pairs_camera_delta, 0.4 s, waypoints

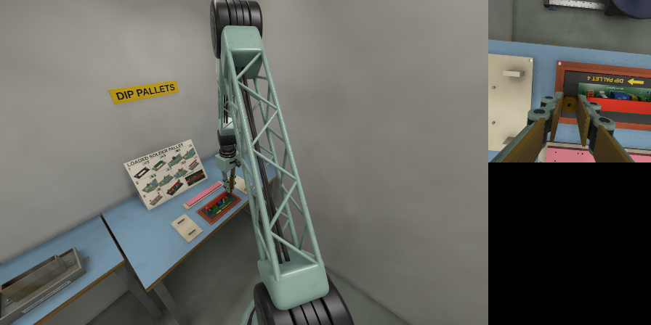R -87 151 1052, 0 83 56, -69 41 -60, 24. Base. Camera 803, 0 -83 -56

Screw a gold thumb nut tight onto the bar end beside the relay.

position x=+0 y=+0 z=+0 rotation rx=+0.1 ry=+15.5 rz=+10.5 grip=-6 | base forward=+0 left=+0 turn_left=+0.0
